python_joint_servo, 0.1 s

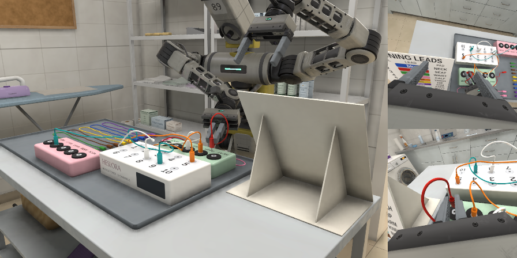R joints 105 -13 -119 91 -148 70 117, 513 159 112, 89 24 -39, 26 -97 0, 12. L joints 123 62 -87 99 -85 84 25, 503 283 339, 60 -16 -79, -26 -97 0, 110. Torso joints 373. Base. Camera 1294 659 388, -78 -57 -26, -58 81 -2
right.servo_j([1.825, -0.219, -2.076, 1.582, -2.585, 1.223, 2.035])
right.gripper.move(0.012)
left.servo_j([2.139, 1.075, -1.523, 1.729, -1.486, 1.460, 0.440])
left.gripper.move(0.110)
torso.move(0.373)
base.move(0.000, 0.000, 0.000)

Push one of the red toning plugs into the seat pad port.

right.servo_j([1.813, -0.231, -2.071, 1.567, -2.570, 1.218, 2.024])
right.gripper.move(0.000)
